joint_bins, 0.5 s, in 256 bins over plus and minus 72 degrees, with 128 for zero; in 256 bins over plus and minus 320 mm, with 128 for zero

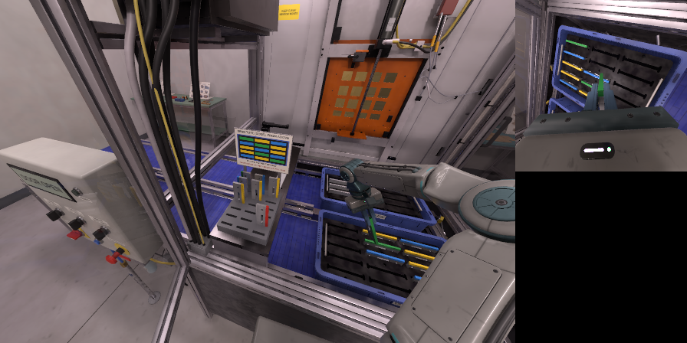R joints 42 43 60 100 -62 88 19, 538 -124 1078, -16 -50 -85, -33 84 -43, 9. Torso joints 587. Base. Head 16 35. Camera 8 174 1615, 78 23 -58, 28 -96 0

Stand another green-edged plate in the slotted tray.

131 140 112 137 88 128 59 0 127 128 128 128 128 128
